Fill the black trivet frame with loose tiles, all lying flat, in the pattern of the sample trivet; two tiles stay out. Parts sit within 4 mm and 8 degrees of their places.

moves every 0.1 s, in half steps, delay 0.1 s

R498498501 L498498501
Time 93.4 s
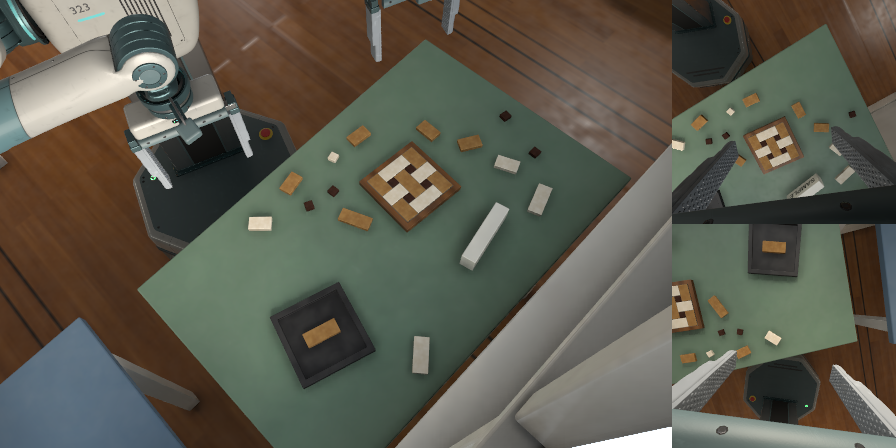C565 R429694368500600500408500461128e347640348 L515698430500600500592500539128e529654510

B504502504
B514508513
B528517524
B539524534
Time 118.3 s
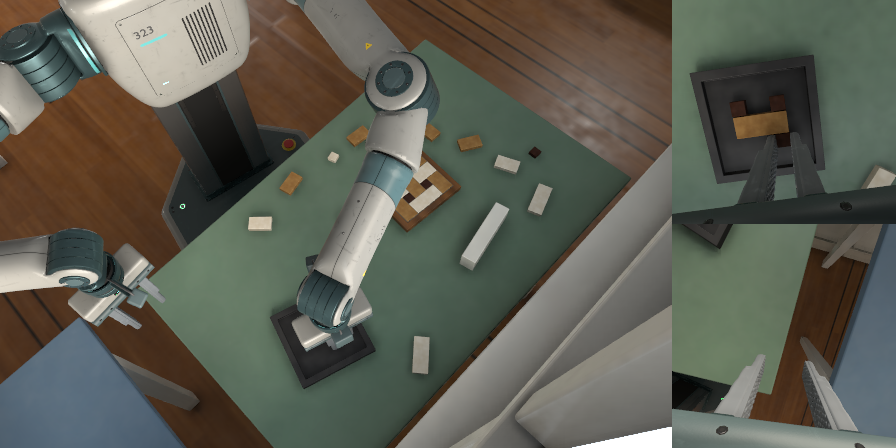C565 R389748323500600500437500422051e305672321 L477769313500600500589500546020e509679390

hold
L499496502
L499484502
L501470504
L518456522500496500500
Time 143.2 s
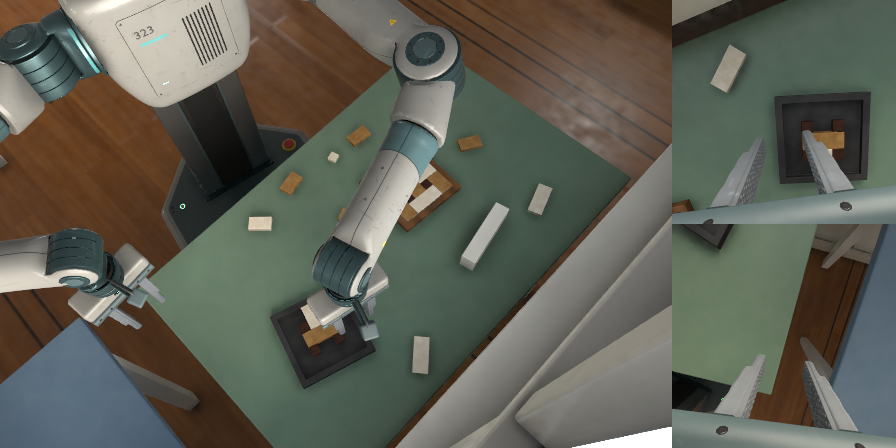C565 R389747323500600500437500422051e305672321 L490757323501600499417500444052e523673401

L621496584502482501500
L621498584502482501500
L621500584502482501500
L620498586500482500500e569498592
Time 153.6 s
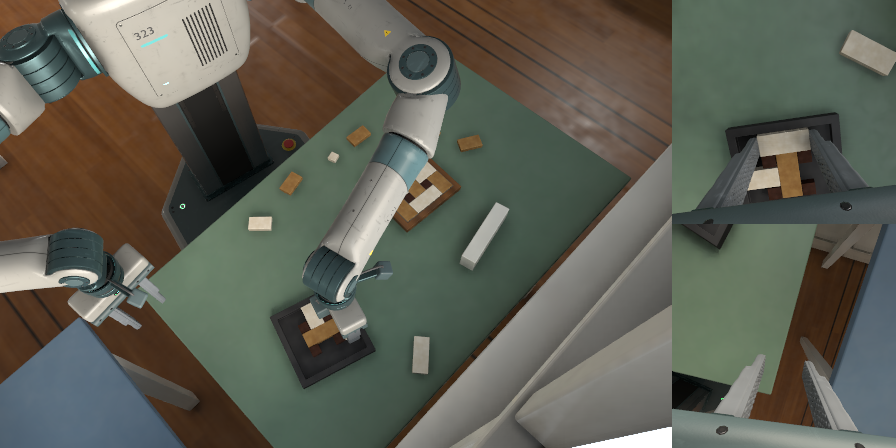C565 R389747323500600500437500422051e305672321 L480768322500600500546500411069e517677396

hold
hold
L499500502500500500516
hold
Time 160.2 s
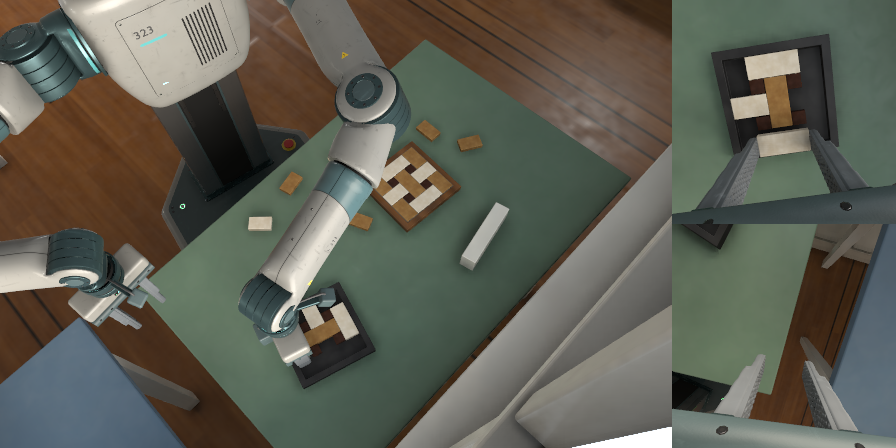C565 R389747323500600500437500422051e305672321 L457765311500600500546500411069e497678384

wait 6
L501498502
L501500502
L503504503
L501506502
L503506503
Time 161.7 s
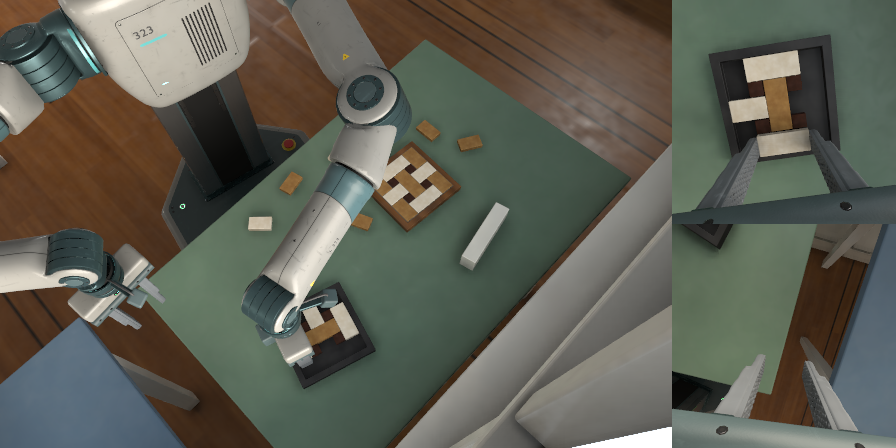C565 R389747323500600500437500422051e305672321 L457767311500600500546500411069e498679384

L501508502
L499508502
hold
hold
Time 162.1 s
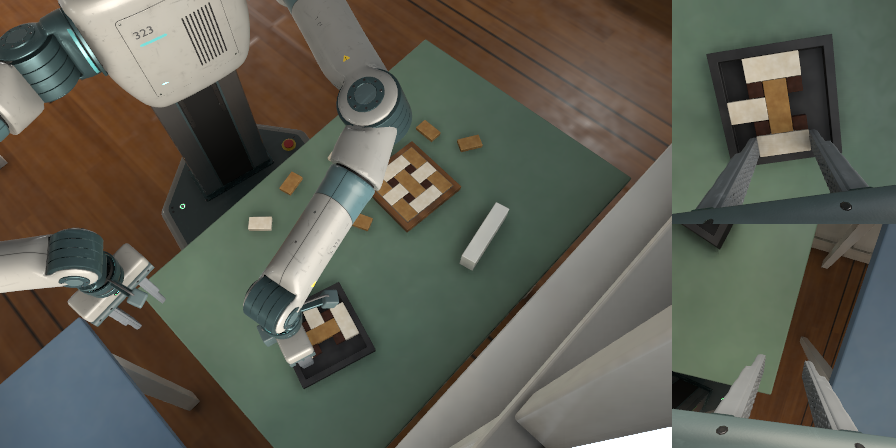C565 R389747323500600500437500422051e305672321 L457769311500600500546500411069e498680384

hold
L501500502500500500510
L501500502500500500509
hold
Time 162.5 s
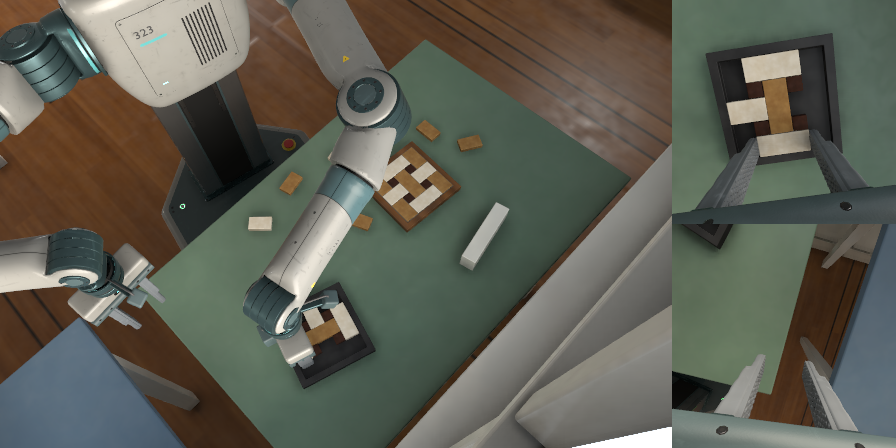C565 R389747323500600500437500422051e305672321 L457769311500600500546500411079e497681384

hold
L501488504
Re502502499 L501474504e496484499
L495462517500502500500e508470507
L486456546500508500500
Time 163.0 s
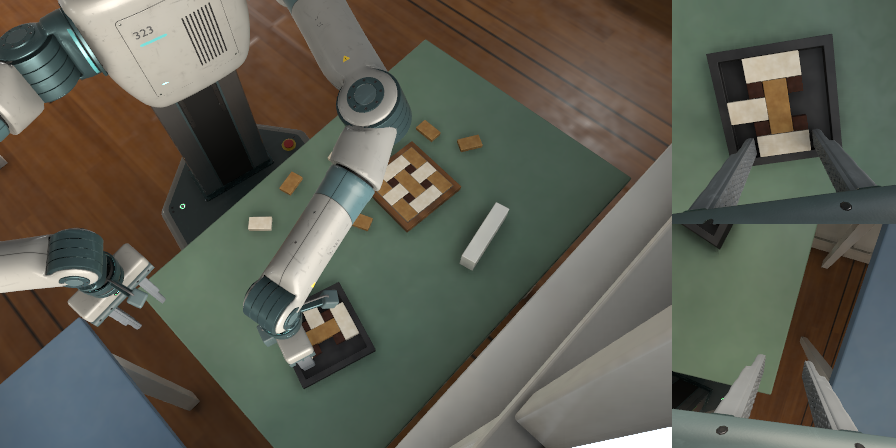C565 R389747323500600500437500422051e305672321 L457768311500600500546500411078e498680384

L475462578500516500500
L468472605500522500500
L463484623500526500500e555468533
L460492632500528500500e549472531
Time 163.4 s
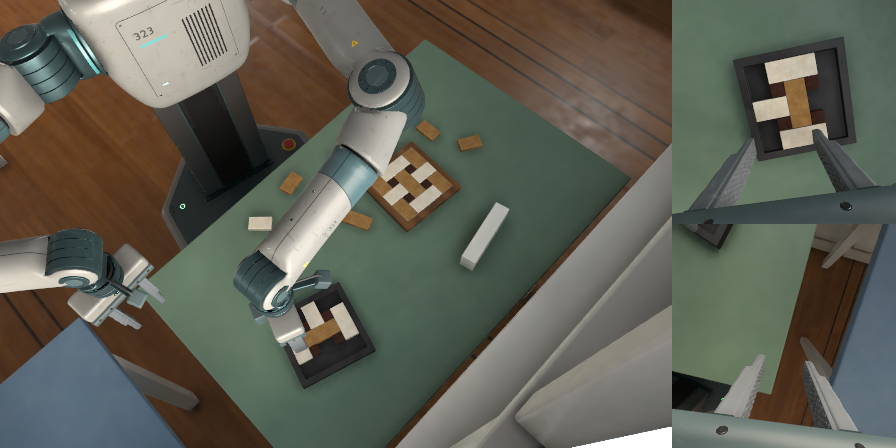C565 R389747323500600500437500422051e305672321 L454762320501600500539499408078e504673387

L457496635502528501500e543474530
L457498635502528501500e536482525
L459498636504528501500e529484521
L459500636502528501500e524488518
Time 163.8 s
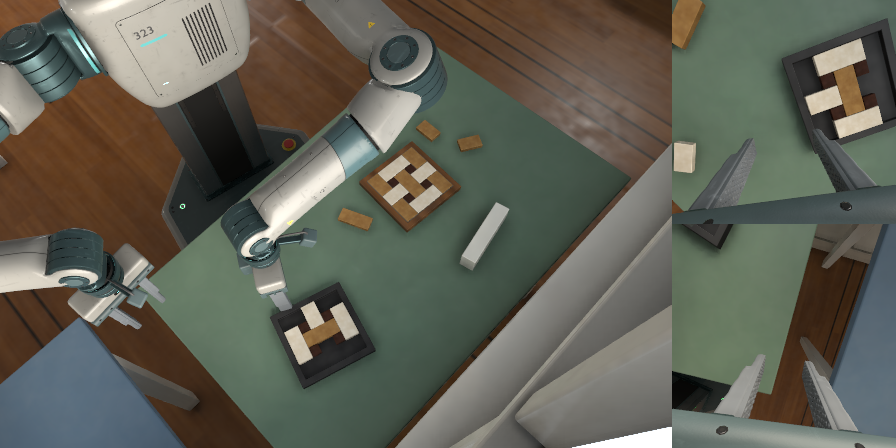C565 R389747323500600500437500422051e305672321 L448761341501600499525499403078e511668392

L459500636502528501500e517490513
L458502634502528501500e508496507
L463508625502526501500e503500503
L467518609504524501500e499508498
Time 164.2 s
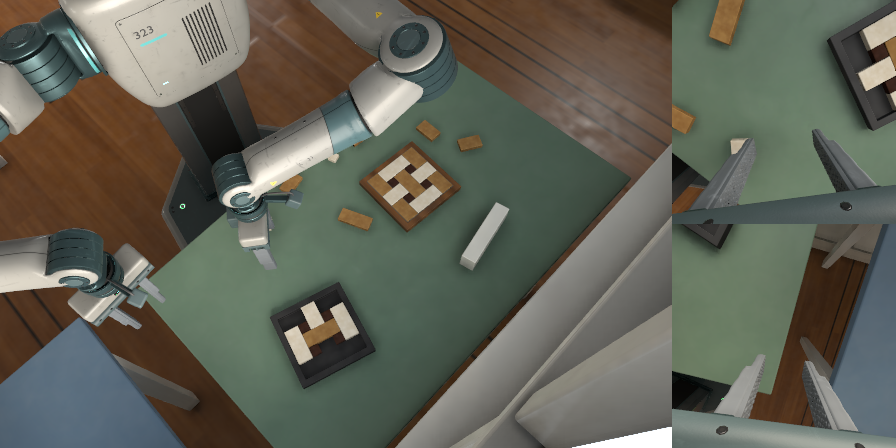C565 R389747323500600500437500422051e305672321 L441761362501600499510499400078e515666395

L476524580502518501500
L486526548
L493522523
hold
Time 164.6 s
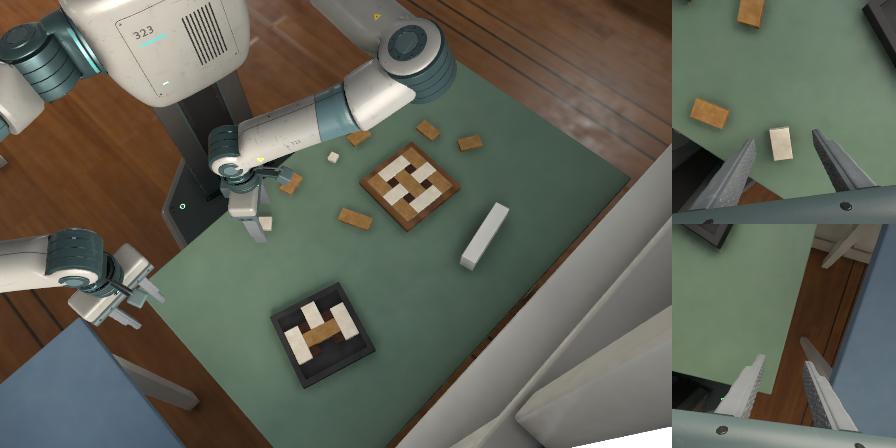C565 R389747323500600500437500422051e305672321 L437765376500600499499499400078e514667394

hold
hold
hold
L499510502500500500468
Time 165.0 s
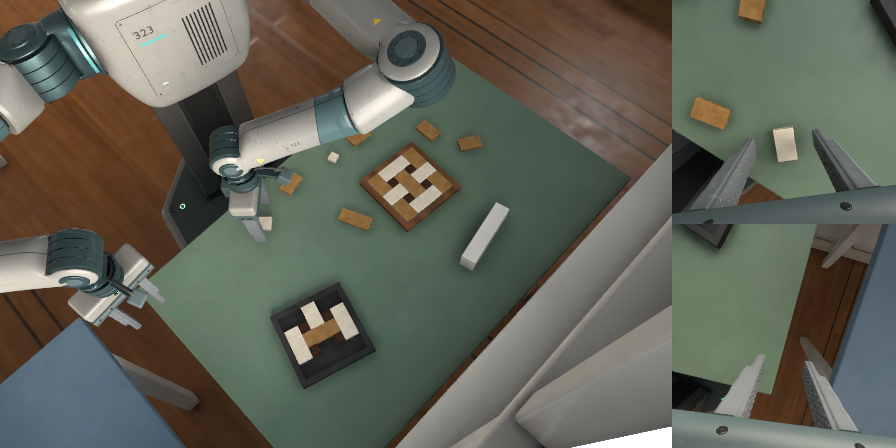C565 R389747323500600500437500422051e305672321 L437767377500600500498500400078e514668394

L499520502
L499526502
L501522502
hold
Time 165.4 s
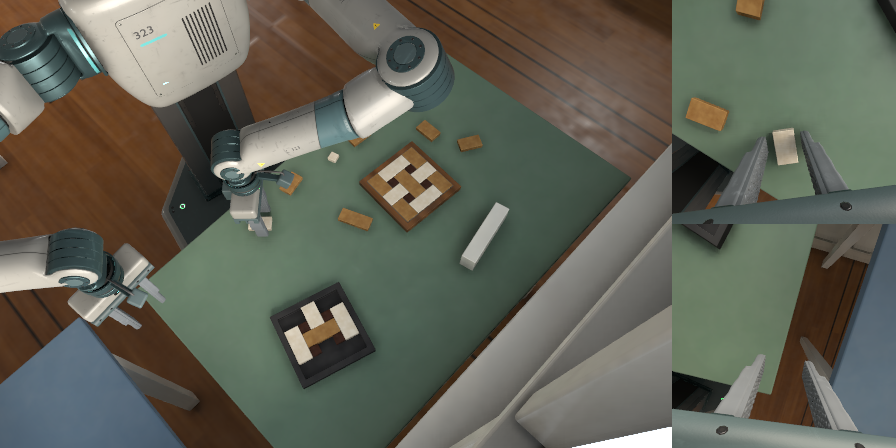C565 R389747323500600500437500422051e305672321 L437770377500600500498500400046e514671393

hold
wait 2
L499500502500500500477
hold
hold
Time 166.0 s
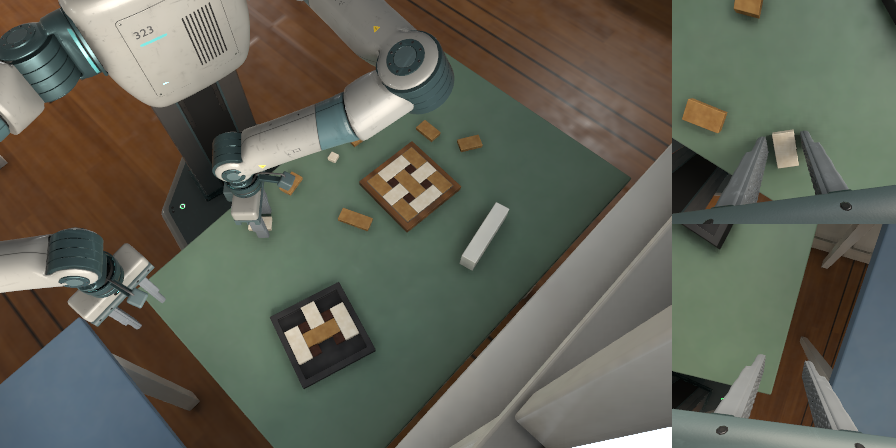C565 R389747323500600500437500422051e305672321 L437771377500600500498500400046e514672393

hold
L501490502
L501476502
L507458492500504500500
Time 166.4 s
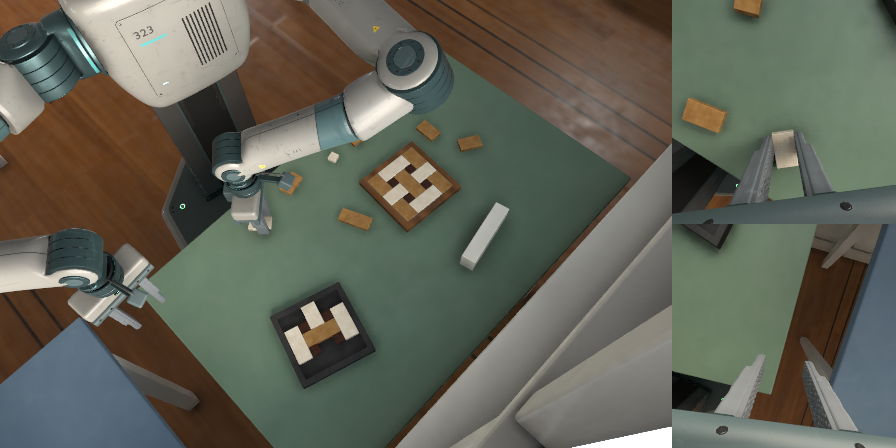C565 R389747323500600500437500422051e305672321 L437771377500600500498500400029e513672393

L517444472500512500500
L529442444500524500500
L543454421500534500500
L552468405500542500500
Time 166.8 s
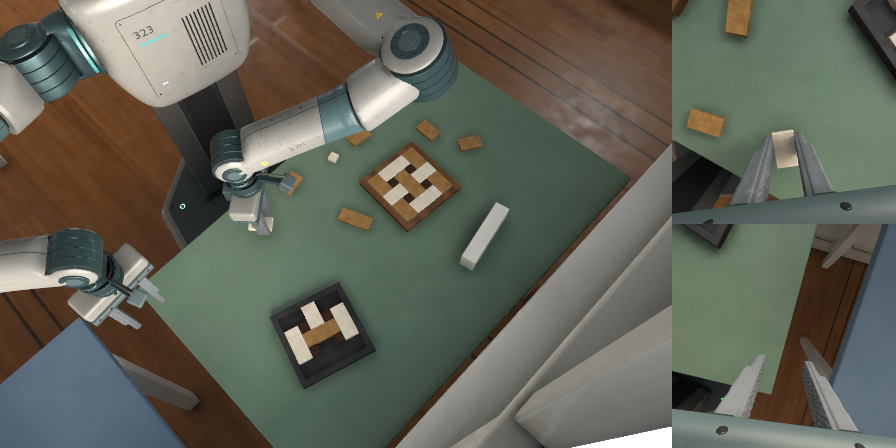C565 R389747323500600500437500422051e305672321 L440763372501600500490500400029e515667395

L556484398500544500500
L559492394498546499500e509508505
L559496394498546501500e501514498
L557496394498548501500e495514494
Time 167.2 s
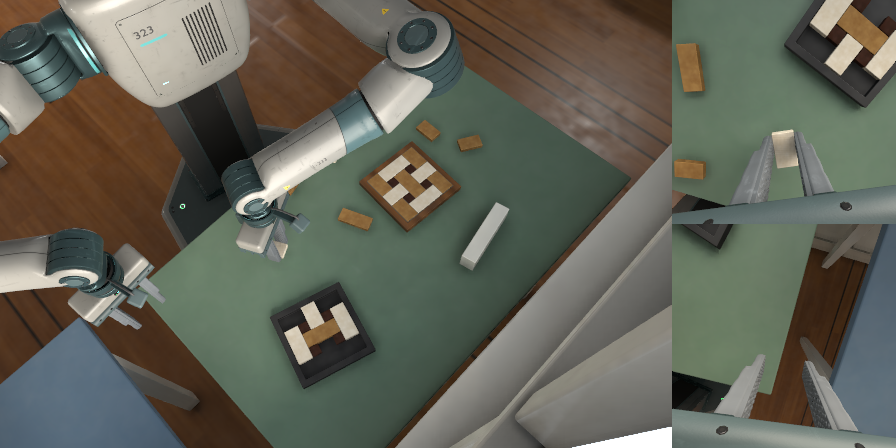C565 R389747323500600500437500422051e305672321 L448760355500600501466501406029e517666397

L557496394498548499500
L557496394498548499500
L559498394496546499500
L559498394496546499500
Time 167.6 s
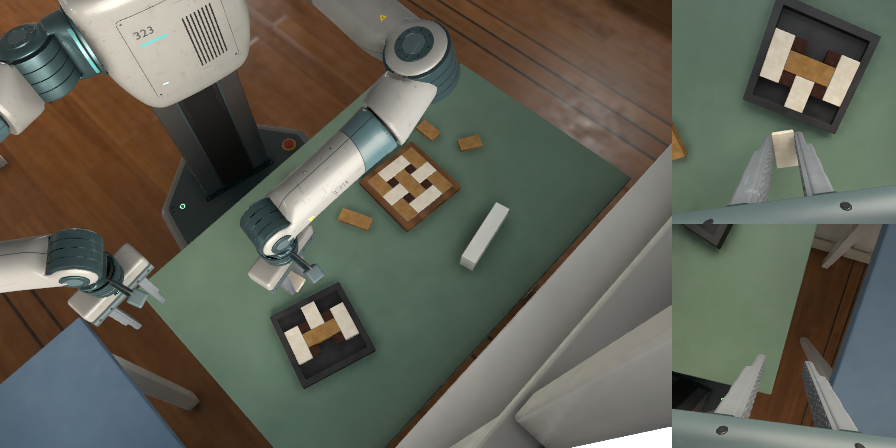C565 R389747323500600500437500422051e305672321 L457760338500600501443501418029e516669395

L559500394496546499500e464526473
L559500394498548499500
L557502394498548499500
L553508401498544499500
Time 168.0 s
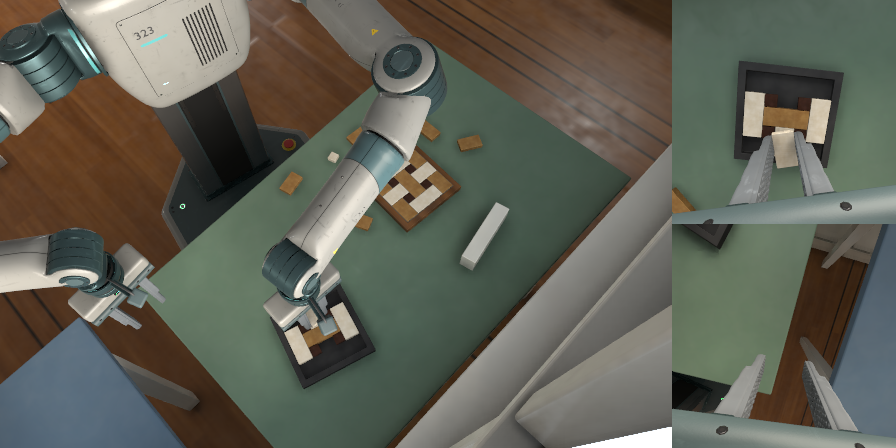C565 R389747323500600500437500422051e305672321 L468760318500600501421500438029e509675390

L547516414496538499500
L535526439497528497500
L521526465
L508522486
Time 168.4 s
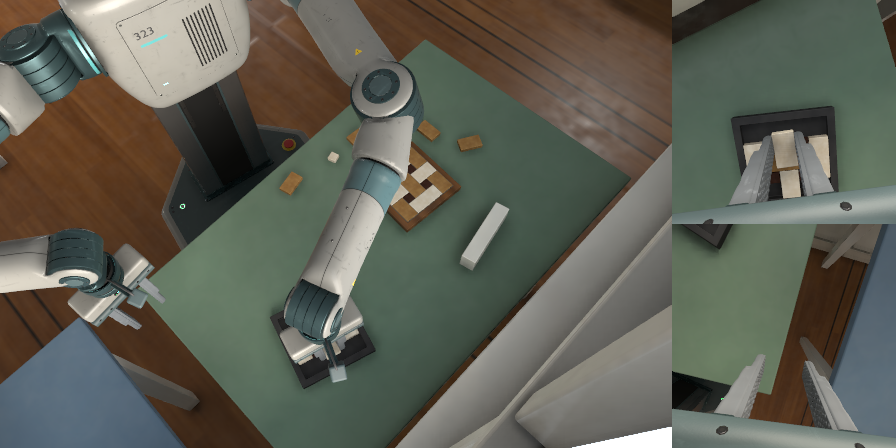C565 R389747323500600500437500422051e305672321 L474763307500600501412500452029e503679386

L501512496
hold
hold
hold
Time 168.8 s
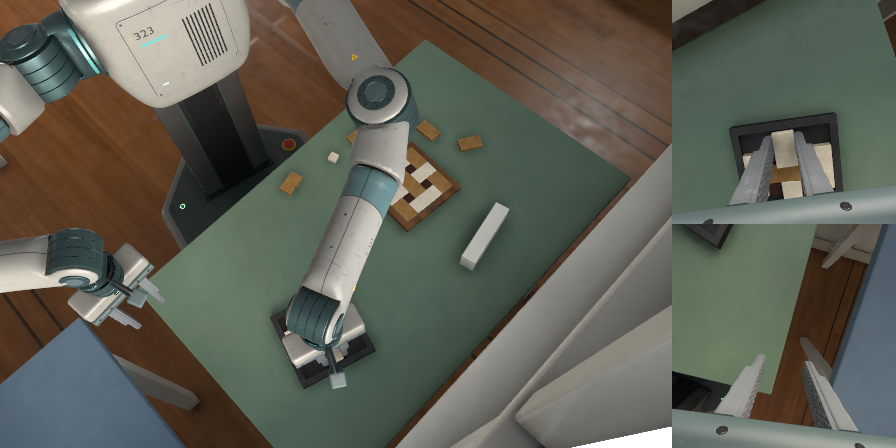C565 R389747323500600500437500422051e305672321 L474765305501600500411501454029e501682385

hold
L501500504
L499502504
L499504504499502502500
L499506504
L501506504e492500493
